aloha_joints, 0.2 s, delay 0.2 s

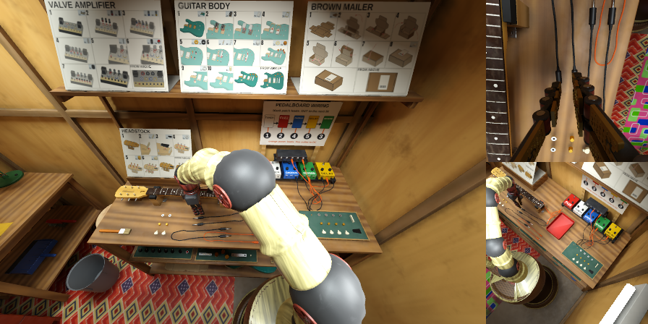R joints -37 17 31 86 -1 46 -52, 502 358 131, 0 -1 -100, -100 1 0, 17. Torso joints 246. Base. Camera 57 189 900, 70 -8 -71, -11 -99 0
[-0.652, 0.303, 0.538, 1.498, -0.014, 0.804, -0.900, 0.13, 0.246, 0.000, 0.000, 0.000]

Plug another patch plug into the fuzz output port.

[-0.689, 0.345, 0.551, 1.476, -0.004, 0.769, -0.881, 0.13, 0.246, 0.000, 0.000, 0.000]
